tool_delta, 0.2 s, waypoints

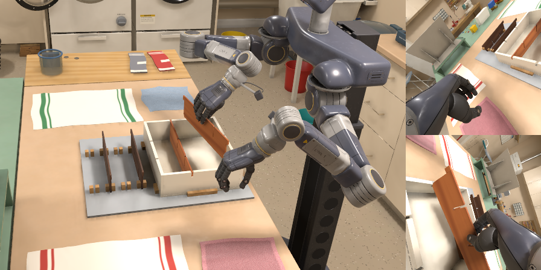R 58 828 1487, -32 91 25, -68 -4 -73, 0, tips 17 42 123, 21 56 126, 6 52 124, -12 47 121, -28 51 110. L 138 801 1092, 0 100 0, 100 0 -9, 25, tips 15 -27 124, 21 -67 125, 4 -67 125, -12 -68 122, -28 -70 109. Base. Camera 1007, 3 51 86, 100 -7 0

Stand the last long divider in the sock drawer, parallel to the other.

R515498493507499509500t500536478i498470484m499489493r501496498l500500500 L500501500t500500500i500500500m500500500r500500500l500500500 B500500500
